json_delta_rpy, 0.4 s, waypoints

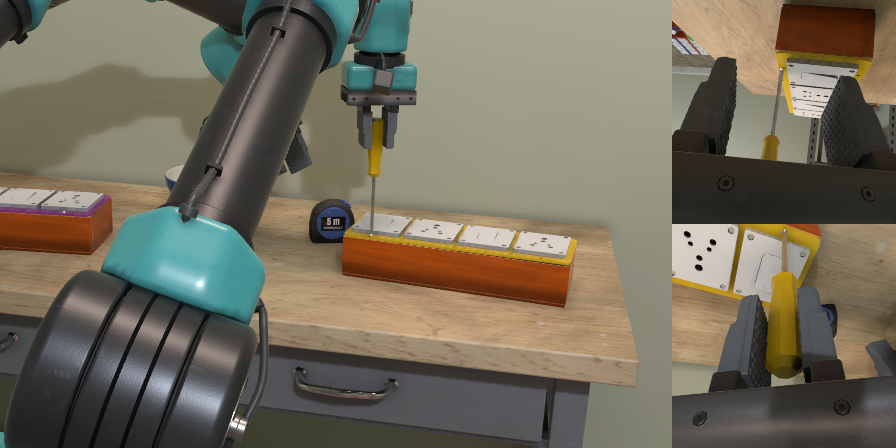R 765 18 209, 0 -1 -100, -66 75 0, 20. L 761 163 147, -4 -53 -85, 100 -2 -4, 57. Camera -400 -595 506, 82 48 -31, 51 -86 3

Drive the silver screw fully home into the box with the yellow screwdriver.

{"right": {"position": {"x": 0.1, "y": 1.8, "z": -3.0}, "rotation": {"roll": 0.1, "pitch": 0.0, "yaw": -43.5}, "grip": 0.00}, "left": {"position": {"x": 0.1, "y": 0.0, "z": -0.1}}}
